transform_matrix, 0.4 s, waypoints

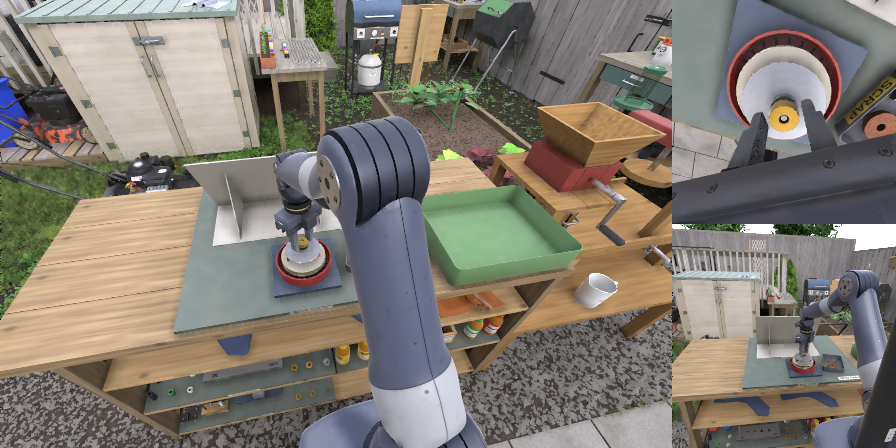R 547 111 122, 0 0 -100, 59 -80 0, 38. Base. Camera 21 136 690, 70 -15 -70, -22 -98 0
matrix: 0.805 0.594 -0.003 0.547 0.594 -0.805 0.001 0.111 -0.002 -0.003 -1.000 0.122; gripper: 0.038
base: 0.000 0.000 0.000

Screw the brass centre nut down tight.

matrix: 0.806 0.592 -0.004 0.547 0.592 -0.806 0.001 0.111 -0.002 -0.003 -1.000 0.121; gripper: 0.000
